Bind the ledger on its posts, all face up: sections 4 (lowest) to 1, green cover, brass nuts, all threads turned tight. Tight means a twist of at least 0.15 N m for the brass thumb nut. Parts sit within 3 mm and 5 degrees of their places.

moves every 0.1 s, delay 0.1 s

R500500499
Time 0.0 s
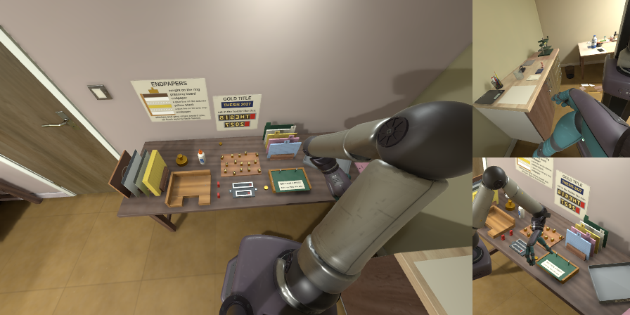C552 R611639317575566500500500400096t515488623i521606624m504606625r487607622l472604602e563542287

R500497499
R500491499e500492500
R500483498e500483500
R500475498e500476500
R501470498e499473497
R501470499e498473497
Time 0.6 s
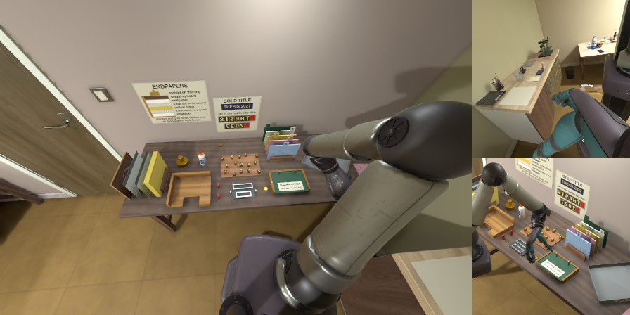C553 R611639316575566500500500400096t515488623i521606624m504606625r487607622l472604602e563541287

R500473499e499475499
R500476499e500476500
R500476499e500476500
R501476498e500476500
R500475498e500476500
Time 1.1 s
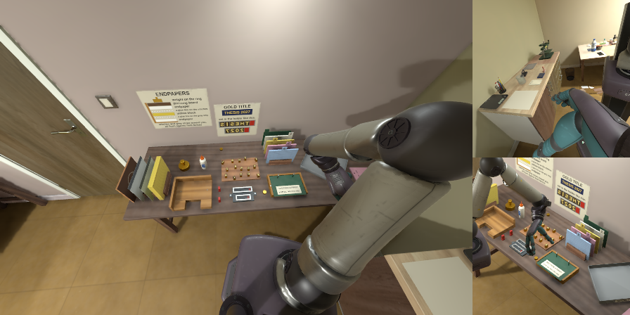C552 R611638317575566500500500400096t515488623i521606624m504606625r487607622l472604602e563541286

R500477498e501476501
R500482499e503478505
R500490499e503486505
hold
hold
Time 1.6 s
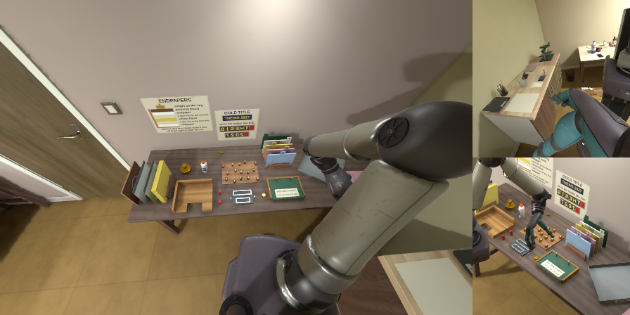C552 R611639317575566500500500400096t515488623i521606624m504606625r487607622l472604602e563542288

hold
hold
hold
hold
B501504494
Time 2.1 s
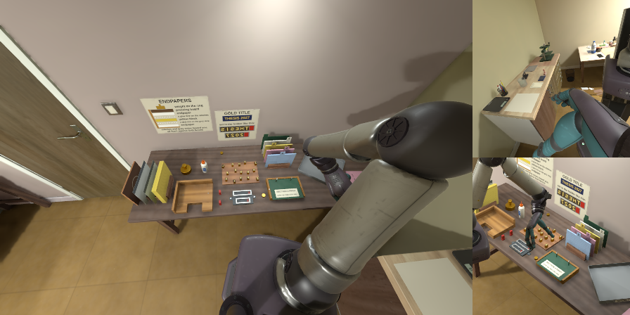C552 R611640317575566500500500400096t515488623i521606624m504606625r487607622l472604602e564542288

B504511482
B508520467
B512528455
B514535444
B516540436
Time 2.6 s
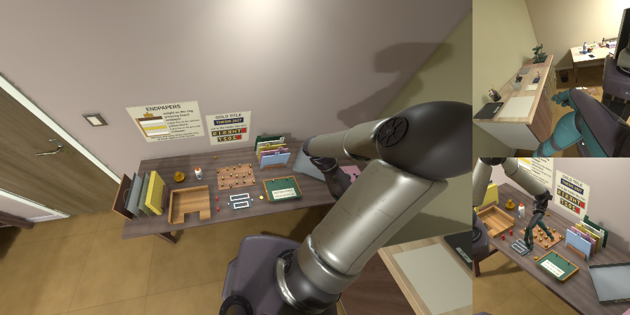C552 R610640317575566500500500400096t515488623i521606624m504606625r487607622l472604602e564542287

B518543430
B520545427
B520545427
B519543429
B517540434
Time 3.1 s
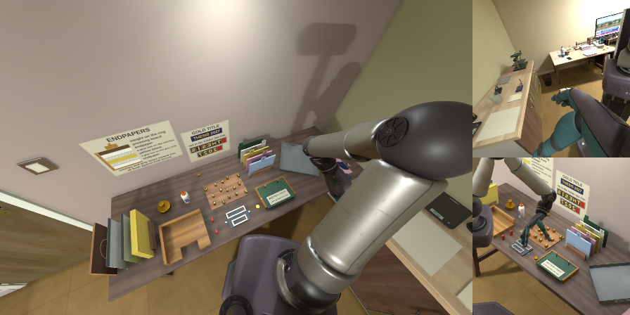C552 R611639317575566500500500400096t515488623i521606624m504606625r487607622l472604602e565542287

B515535442
B512529452
B508522464
B505514477
hold
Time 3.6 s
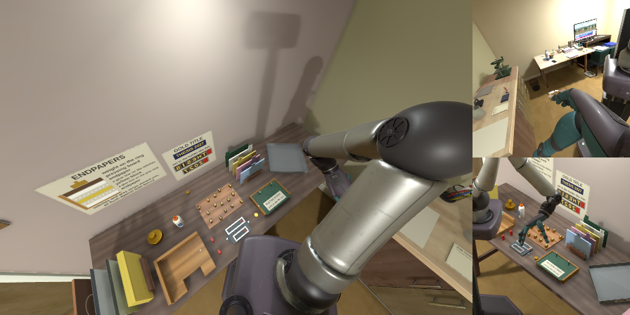C553 R611639316575566500500500400096t515488623i521606624m504606625r487607622l472604602e564542287

hold
hold
hold
hold
hold
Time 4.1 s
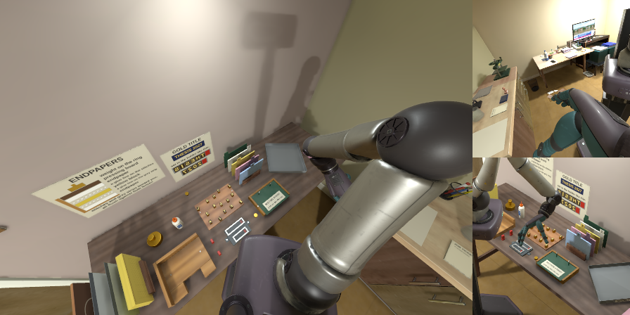C552 R610640317575566500500500400096t515488623i521606624m504606625r487607622l472604602e563542288

hold
hold
R498501501501502500500t500505501i500495501m500494500r500494500l500496502
R494503505502504501500t500512501i500488501m500488500r500488500l500491505
R484508516505511502500i500486501m500488500r500488500l500492504
R473513526508519504500t500513500i500488500m500488500r500488500l500494503
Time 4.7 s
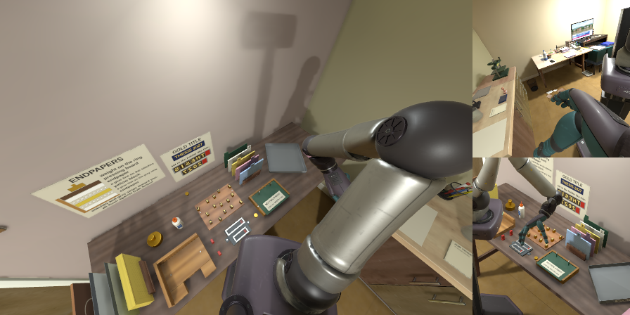C552 R610640318575566499498501400092t515493624i521600626m504601625r488601622l472600604e564542289

R464518536511525505500t500512500i500489500m500488500r500488500l501492503
R460521541512528506500t500513500i500489500m500488500r500488500l501492503
R458522543513530506500t500513500i500489500m500488500r500488500l500490502
R457522543513530506500t500512500i500489500m500488500r500488500l500487500
R457522543514530506500t500510500i500488500m500488500r500488500
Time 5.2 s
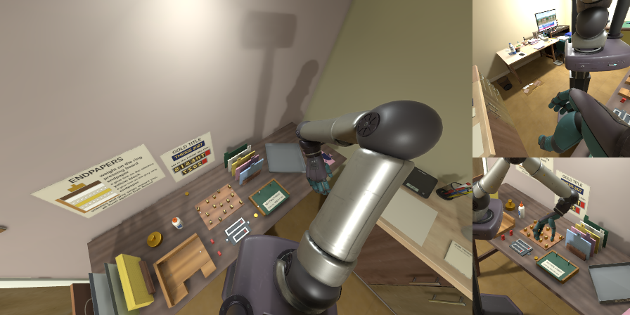C553 R594648332566573484461515409054t515512624i521581626m504582625r488582622l473588610e567551302

R457522543514530506500t500509500i500487500m500488500r500488500l500491499
R457522543514531506500t500509500i500488500m500488500r500488500l500488500
R458522542514531507500t500509500i500494500m500495500r500495500l500487500
R458522542514531507500t500505500i500496500m500494500r500495500l500495500
R458521542514530507500t500504500m500497500l500496500
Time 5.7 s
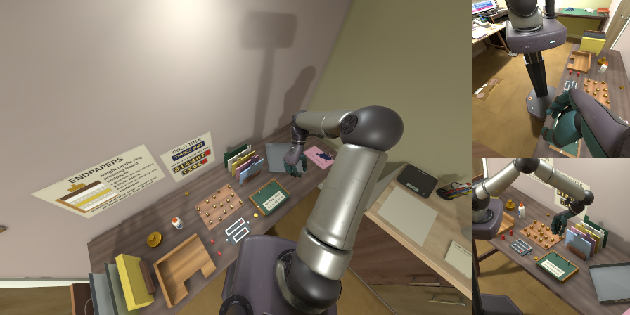C553 R573659352548583472423525442022t515527624i521563626m504564626r488564622l472568609e569561313

R458521542514530506500i500497499m500499499l500498500
R458522542514531506500t501511497i500493498m500497499
R458522541514531506500t500503499i500498499m500499499
R458522541514531506500t501508498i500496499m500497500
R458522540514531506500t499496502i500504501m500501501
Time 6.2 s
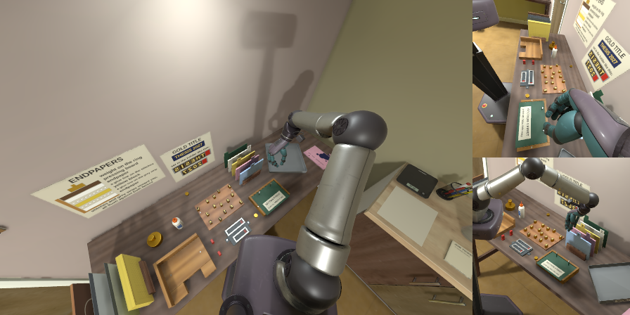C553 R553670371526592472404524490008t516536623i521558624m504561625r488562622l472564609e570567318

R458522540515531506500i500503501
R458522540515531506500
R458522540515531506500t500498500
R458522539514530506500
R459522538514530506500
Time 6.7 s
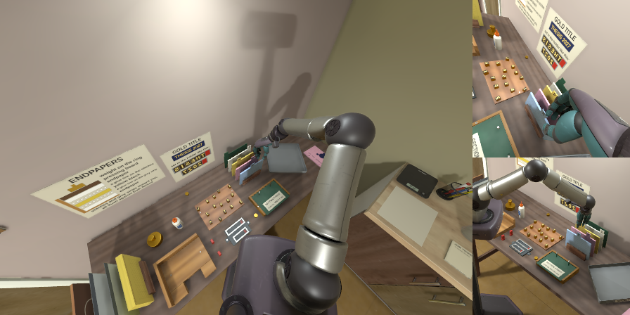C553 R533680390507599484409512540014t515532625i521561625m504561626r488562622l472564609e568571322

R461521535513528505500
R465518531512525505500
R472515525510520504500
R480513518508515503500
R489511510505509501500
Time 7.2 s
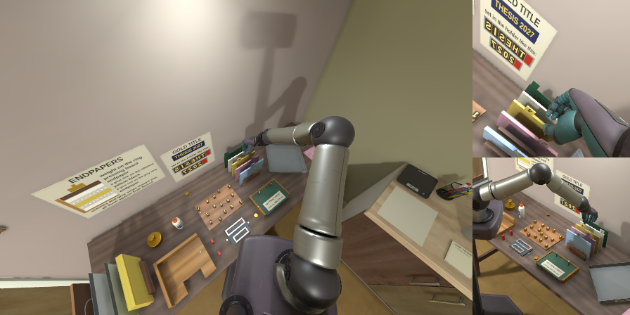C553 R515689406495600502433496574014t515532624i521561625m504561626r488562622l472564609e564578328

R495509504
R499505501501502500500
R500503499
hold
hold
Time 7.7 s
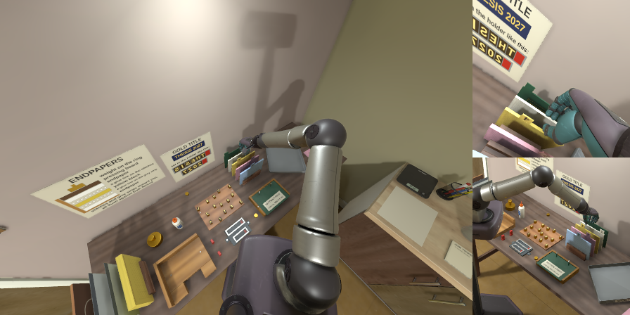C553 R512693410495600506439492579014t515532624i521561625m504561626r488562622l472564609e563582330

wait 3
R501498498
R502498498
R502498498
hold
hold
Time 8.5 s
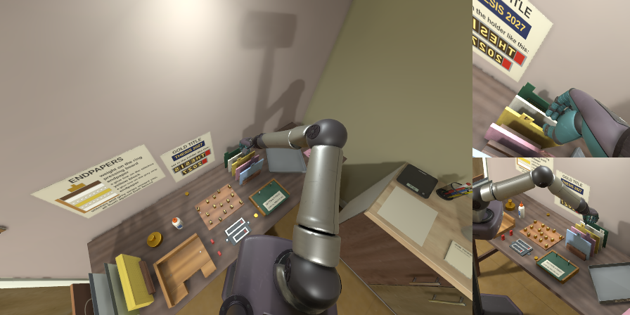C553 R512693409495600506439492579014t515532624i521561625m504561626r488562622l472564609e563582330

R501514500
R502530502
R502545502
R502550502
R501548500
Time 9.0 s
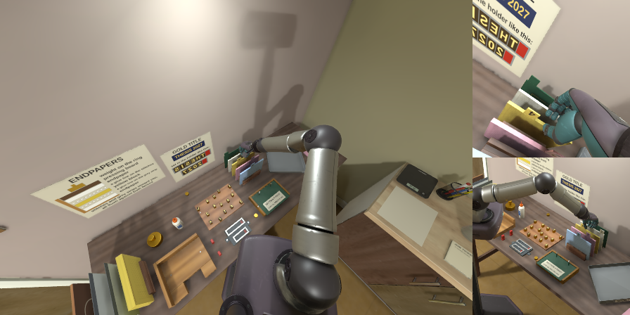C553 R513705410495600506439492579014t515532624i521561625m504561626r488562622l472564609e565590333

R500541499
R500530499
R500519499
R500509500
hold
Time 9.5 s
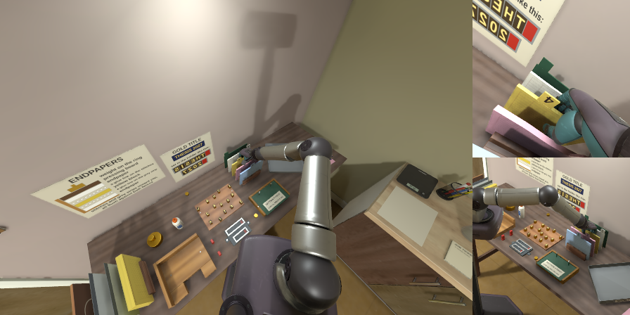C553 R512720411495600506439492579014t515532624i521561625m504561626r488562622l472564609e567606336

hold
Rt500505500i500495500m500494500r500494500l500495500
hold
Rt500505500i500495500m500494500r500494500l500495500
Rt500505500i500495500m500494500r500494500l500495500
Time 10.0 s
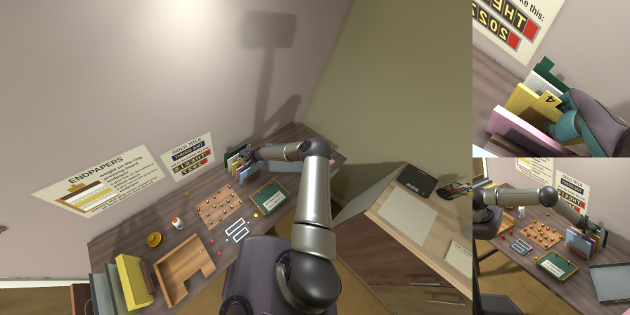C553 R512721411495600506439492579006t515536624i521557625m504557626r487557622l472560609e567607337

Rt500499500i500495500m500499500r500494500l500495500
Rt500502499i500497500m500498499r500498499l500494500
Rt501510496i500497498m500497498r500497499l500495500
Rt502520494i499495497m500495498
Rt502524491i499492496m500494497l501499500
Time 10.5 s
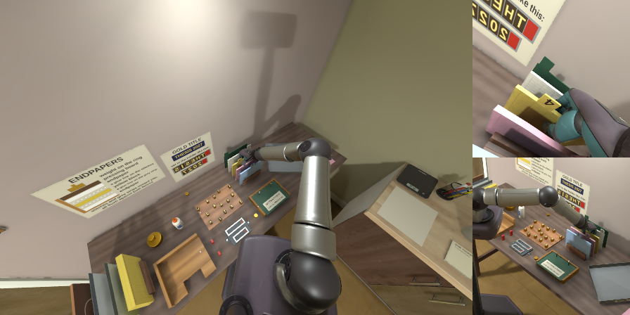C553 R512721411495600506439492579004t515535625i521554625m504554625r487554622l472553609e567607337

Rt502523492r501497499l501498499
R501499499r501496498
Rt502521492i500491497
hold
hold
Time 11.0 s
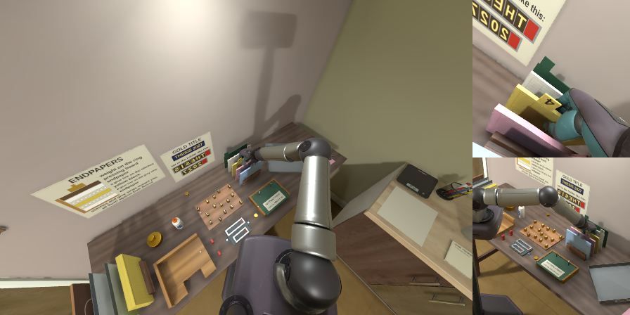C553 R512721411495600506439492579002t515536625i521553625m503554625r487553622l472553609e567607337

R501496499
R501491499
R501477499
R500460499
R500442499
R500431499
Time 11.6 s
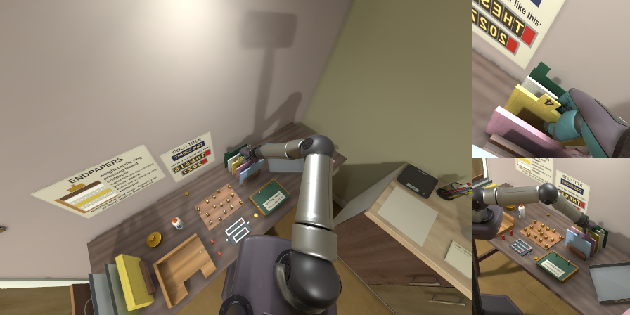C553 R512714410495600506439492579002t515536625i522553625m503554625r487553622l472553609e567601335

R501426499500500500500e480439480
R501426498i498489496r500499500e478442477
R501427498e477446474
R503430496498502502500e478452473
R508442492493508505500e481461475
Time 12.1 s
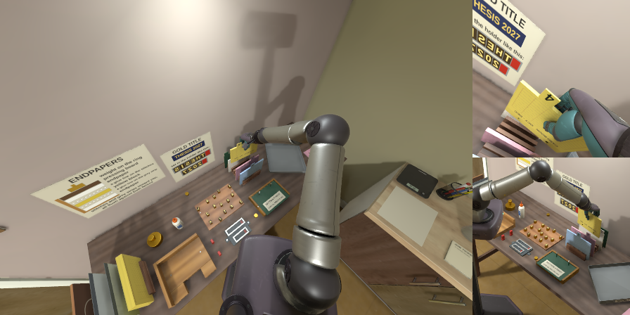C553 R512682411495600507439491579002t516537624i520555626m503553625r487552622l473551609e560574326

R513456487487514509500
R518472482482519512500
R522482479480523515500
R524491477479526516500
R525497476479527516500t500520492i500488494r500498499
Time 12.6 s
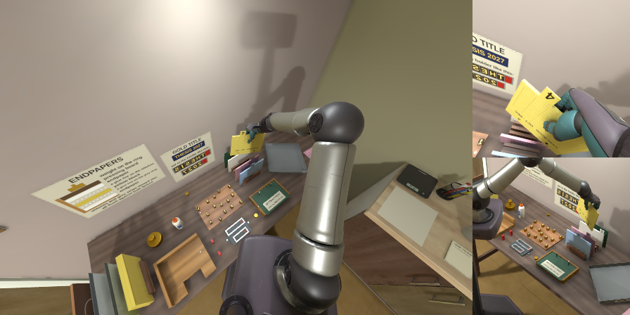C553 R518663405480597490459501591002t516538624i520555626m503553625r487552622l473551609e554560316

R524505475480528515500
R524511474480528515500
R524518473481529515500
R525523473482529516500
R524526472483529516500
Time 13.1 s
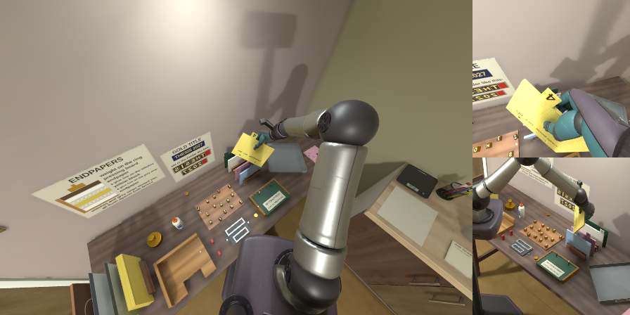C553 R527665393449583476498526596002t516538624i521555625m503553625r487552622l473551609e557557313

R524527472484530516500t499519492
R524527471485530515500
R524527471486531516500e525508500
R523527470486530516500
R523527470487531517500
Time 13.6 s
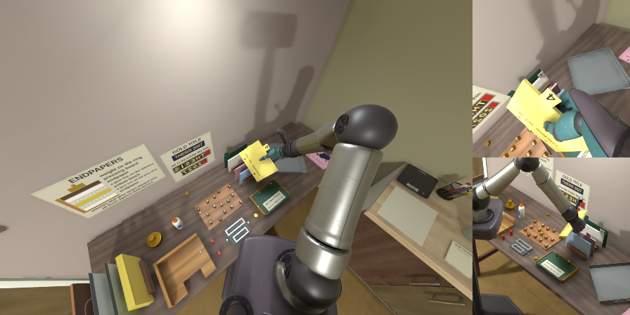C553 R537677382422562489531553579002t515538624i521555625m503553625r487552622l473551609e568560313

R522527470488531517500
R522528469489531518500
R521528469489530519500
R520529469490530519500
R520532470490530520500e543534492
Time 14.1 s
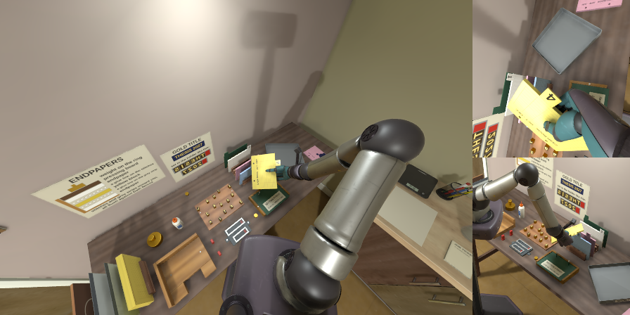C553 R546689370410538521544577547002t515538624i521555625m503553625r487552622l473551609e586568310

R519538469491530520500e541541495
R518543470491530520500t498519492
R518545471491530520500
R516544473492527520500
R514540475493524518500
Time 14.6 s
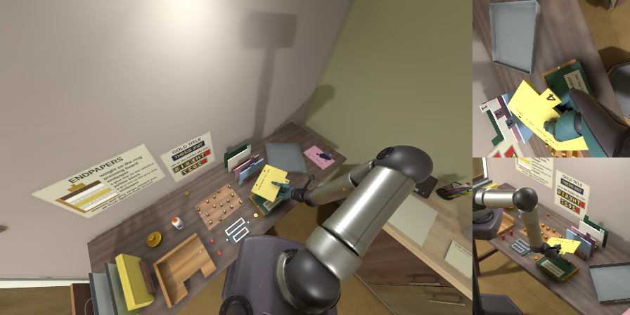C553 R555706358421517559531594515002t515538624i521555625m503553625r487552622l473551609e605587308

R511534480494519515500
R508527485495515511500
R504519491497509507500
R502512495
R501507498
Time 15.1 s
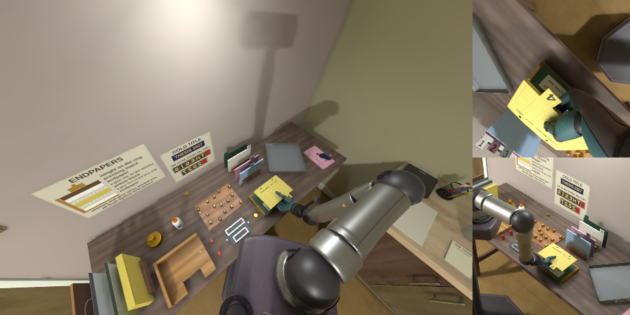C552 R561720351438507578512599500002t515538624i521555625m503553625r487552622l473551609e615606304

R500504499
R499503499
R499502499
R500502499
hold
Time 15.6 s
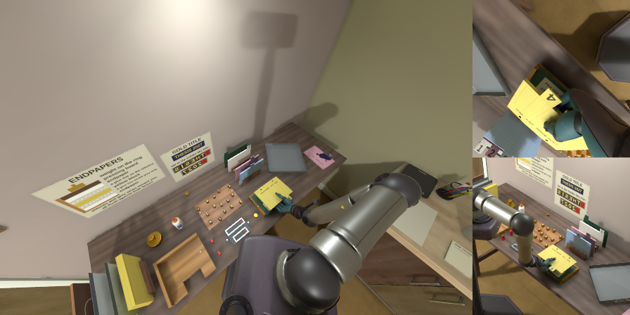C552 R561723351439507579511599500002t515538624i521555625m503553625r487552622l473551609e616609304

hold
hold
Rt497519493
hold
hold
hold
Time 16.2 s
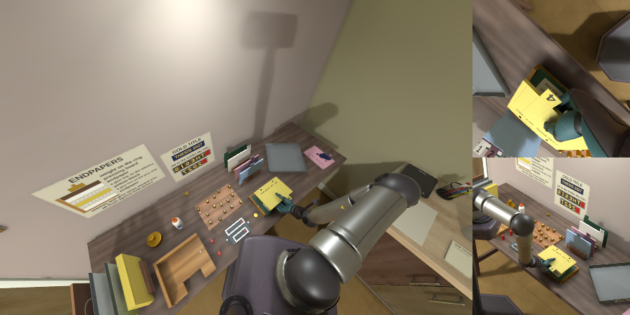C552 R561723351439507579511599500002t515537624i521555625m503553625r487552622l473551609e616609304

R499500500
hold
R498500500
hold
hold
hold
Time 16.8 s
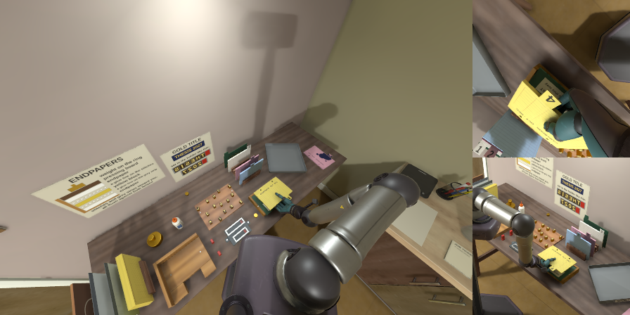C552 R561724351439507579511599500002t515537624i521555625m503553625r487552622l473551609e616609304

R498503498500501497500
R497507497500501495500
R496509496499501495500
R498508497499500496500
R499506498499500498500
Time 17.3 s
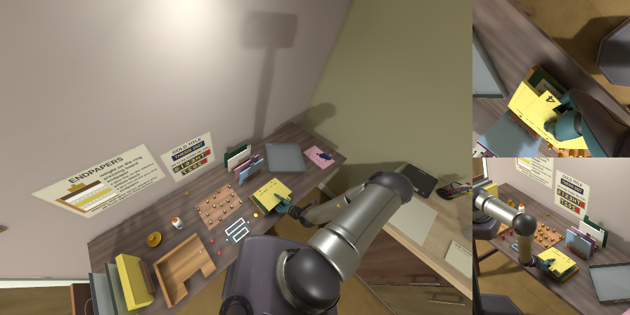C553 R560726350440511579516599499002t515537624i521555625m503553625r487552622l473551609e614611306

R500505500
hold
R500502501
hold
R499500501
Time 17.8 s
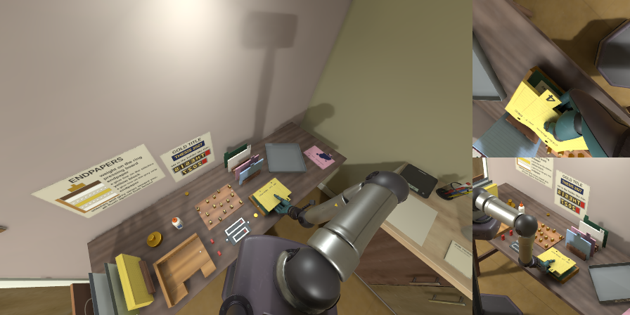C552 R560728351440512579517598498002t515537624i521555625m503553625r487552622l473551609e613612307

R499499501
R500499501
hold
R500500499
hold
hold
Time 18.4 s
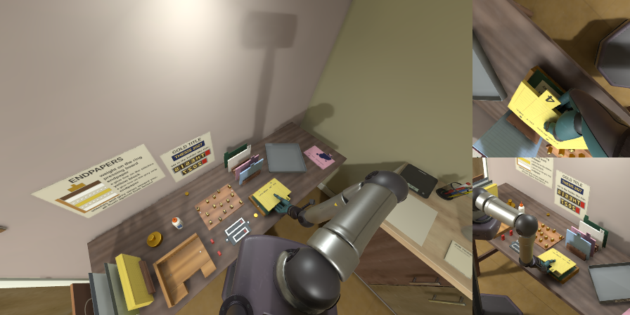C553 R560728351440512579517598498002t515537624i521555625m503553625r487552622l473551609e613612308

hold
R500499499498500501500t498515495i500491497m501495498r501499500
R500498499496501502500t499505498i500497499m500498499r500499500
R500497499491501503500t500499500i500501500m500501500r500501500l500501500
R499497499486501502500t500497500i500503500m500503500r500503500l500504500
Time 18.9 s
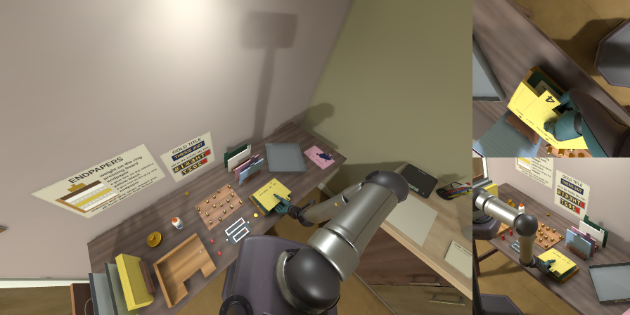C553 R560728351440513579516599496003t515537625i521555625m504554625r487552622l473551609e613611308

R499499500483501498500t500496500i500505500m500505500r500505500l499506500
R499502501482500492500t500496500i500506500m500508500r500509499l499508500
R498503501481500488500t500498500m500505500l500508500
R498503500482500487500r500505500l500507501
R500503496483500488500
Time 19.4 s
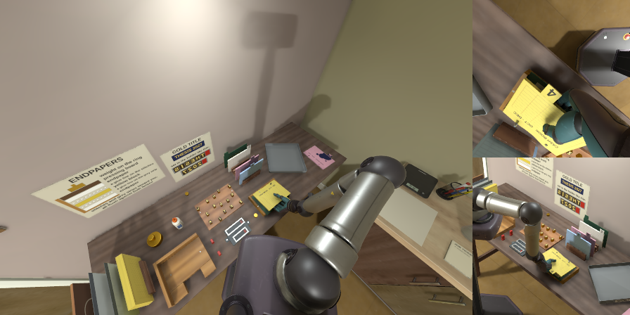C552 R560730351443536574522593472015t515532625i521562625m503561625r487560621l472559609e603600315

R504502492486500489500
R512501484491500493500m501500500
R518500477496500496500i500499500
R522500472i500498500e519499487
R521500472e522500485
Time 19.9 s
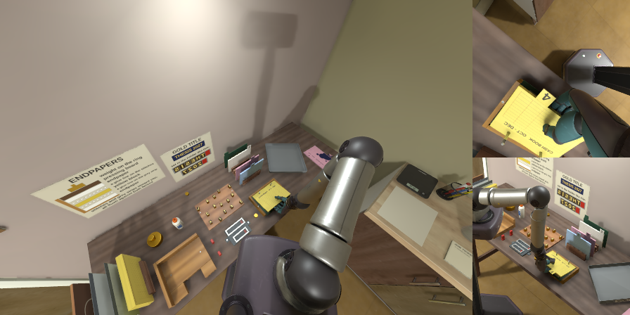C553 R564731346449557565535582455015t515532625i521563625m504562625r487562622l472564609e590592323

R516500477i500499500
R510500485500500500500
hold
R501499497
hold
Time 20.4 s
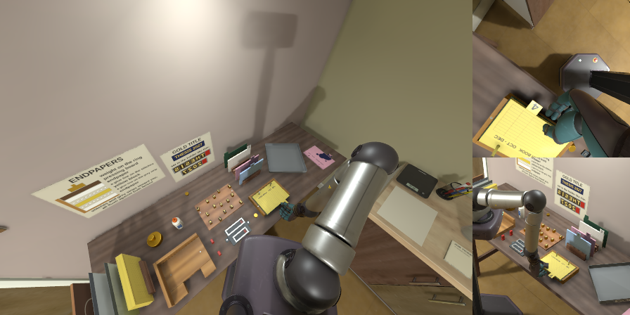C552 R570732338450557565535582455015t515532625i521561625m504562625r487562622l472564609e596592318

hold
hold
R500496499
R500491499501499500500
R499481502504494501500
R497474505508488502500
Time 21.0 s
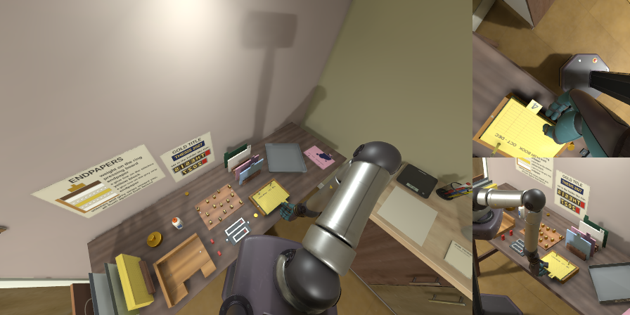C553 R570730337449557565536582456015t515532625i521561625m504562625r487562622l472564609e597591318

R494475511513480503500e535493461
R490481517518473504500e545508454
R488485522523468503500e545520456
R486486525525467501500e533522468
R485486525526467499500e518518484
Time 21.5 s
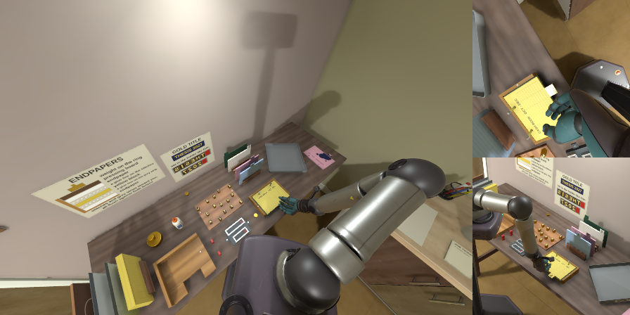C552 R565720344425539553541591492015t515532625i521561625m504562625r487562622l472564609e611590302

R483487525527468497500e506514499
R482486525527469495500
R481485525528470493500
R481484525528471490500
R480483526528472488500
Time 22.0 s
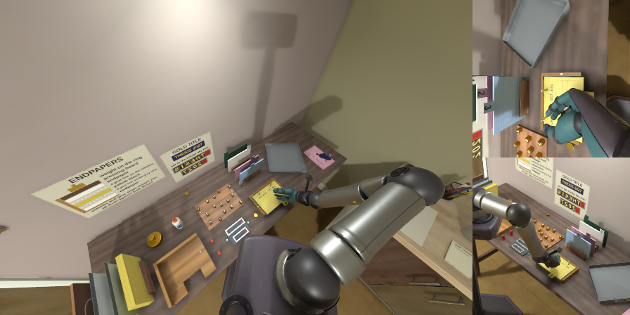C553 R557713355407529524537579549015t515532625i521561625m504562625r487562622l472564609e615596300

R480482526528473486500
R479482527528473484500
R478481526527474482500
R478480526526475480500
R478480526525476478500
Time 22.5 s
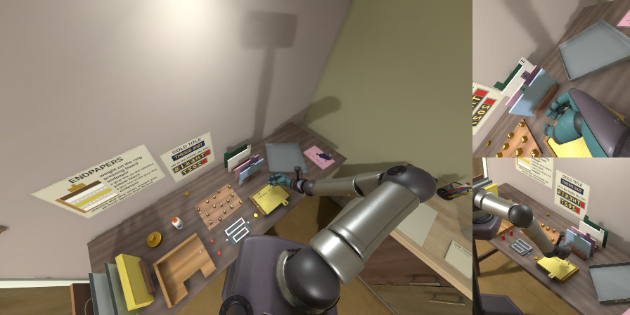C553 R547706366411546499520541589015t515532625i521561625m504562625r487562622l472564609e614598302

R477480526524476477500
R476480525523476475500
R475480525522476474500
R475480525520477473500
R475480525519477472500
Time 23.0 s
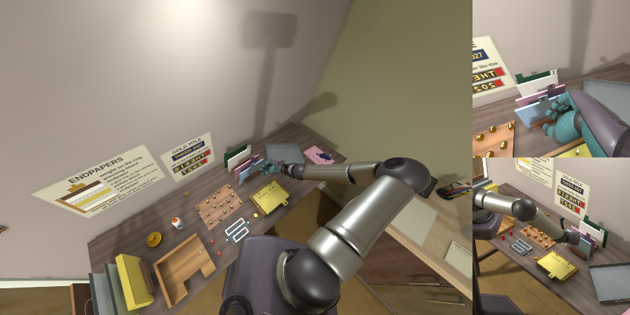C553 R538698378437578492491503600015t515532625i521561625m504562625r487562622l472564609e610594306

R475482524518477472500
R475485523517476472500
R476490521515477473500
R479493519513479476500
R483497515510484481500
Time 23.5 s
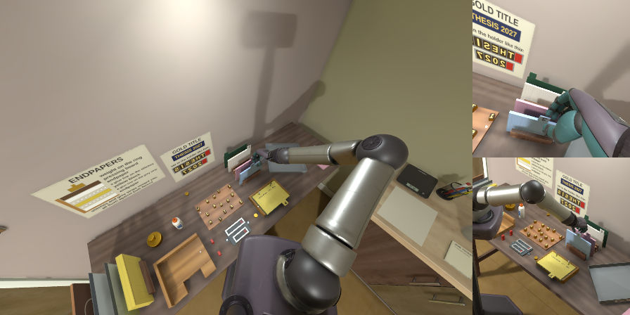C553 R528693389478598500453489588015t515532625i521561625m504562625r487562622l472564609e593583316

R488499511507488486500
R494503505504493491500
R498505502
R500505500
hold
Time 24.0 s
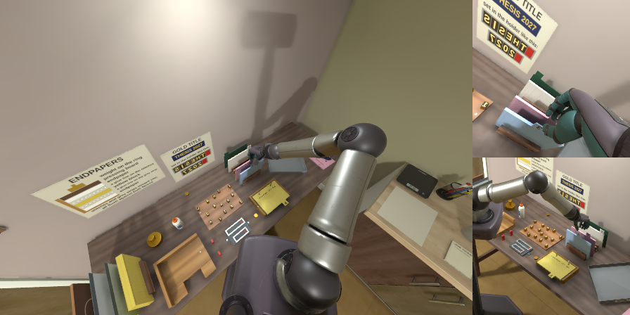C553 R525694393495600506439492579015t515532625i521561625m504562625r487562622l472564609e581578321

hold
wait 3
R501500498
hold
hold
hold
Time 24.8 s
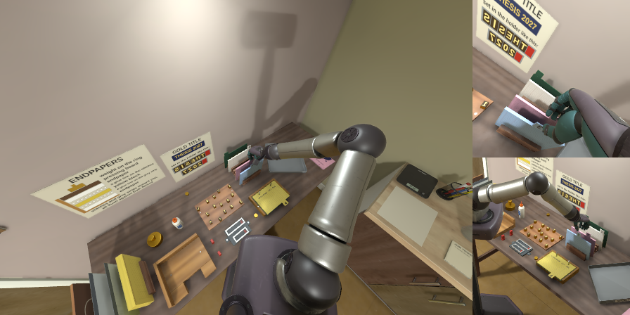C553 R525694393495600506439492579015t515532625i521561625m504562625r487562622l472564609e581580322

R501512498
R501527498
R502542498
R502547499
R501545499501500500500
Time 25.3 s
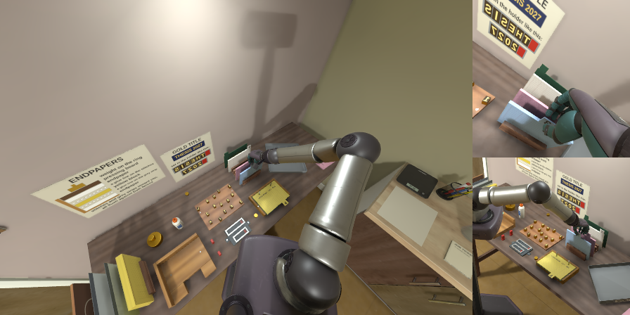C553 R525705393494600506439492579015t515532625i521561625m504562625r487562622l472564609e586588324

R499538499
R499527499
R499517500
R500509499
hold
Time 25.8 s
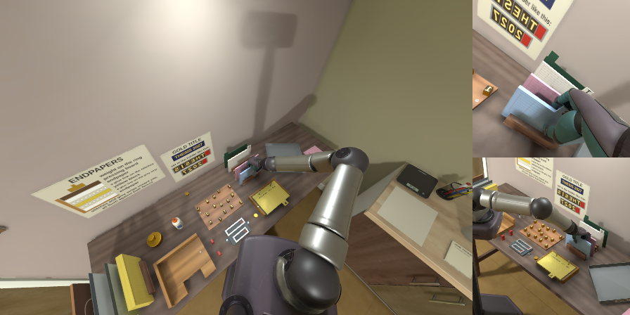C553 R525719393495600507439491579015t515532625i521561625m504562625r487562622l472564609e591607326

hold
Rt500506500i500495500m500495500r501495500l500494500
hold
Rt500506500i500495500m500495500r500494500l501494500
Rt500506500i500495500m500495500r500495500l501494500
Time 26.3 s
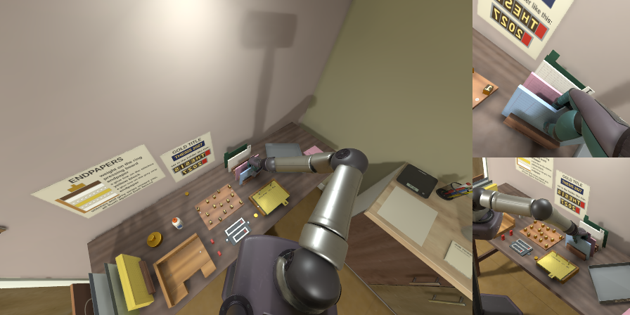C553 R525720393495600507439491579006t515536625i521557626m504558626r488558622l472559610e592608326

Rt500501500i500499500m500494500r500495500l500495500
Rt501509497i500496499m500498499r500498499
R500500499t502517493i499494497m500498498r500498499
Rt503524490i499490496m500497497r500497499
Rr500498499l501499499
